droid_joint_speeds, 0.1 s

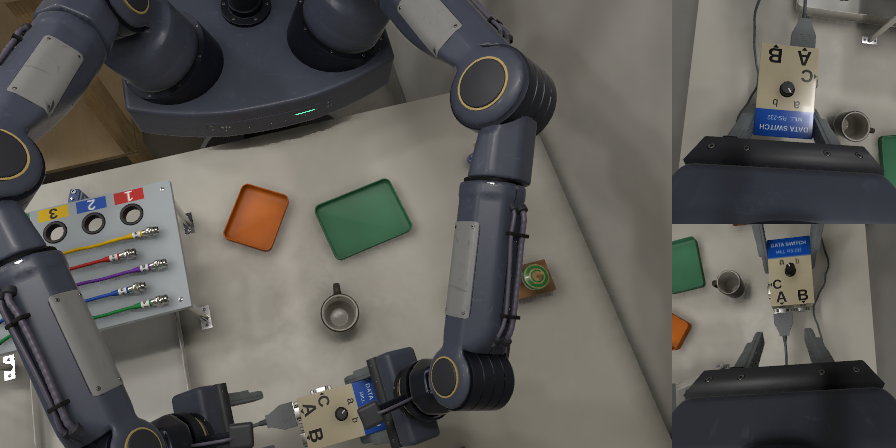R joints 10 66 30 44 -18 75 -84, 660 -105 167, -2 49 -87, 100 4 0, 58. L joints 3 73 26 42 -17 66 -77, 672 35 120, 2 -50 -87, -100 -4 0, 70. Torso joints 575. Base. Camera 663 -10 910, -32 9 -94, 23 97 1

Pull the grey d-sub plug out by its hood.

[-0.01, 0.10, -0.02, 0.07, -0.01, -0.16, 0.01, 0.53, 0.00, 0.00, 0.00, 0.00, 0.00, 0.00, 0.00, 0.46, 0.001, 0.000, 0.000, 0.00]
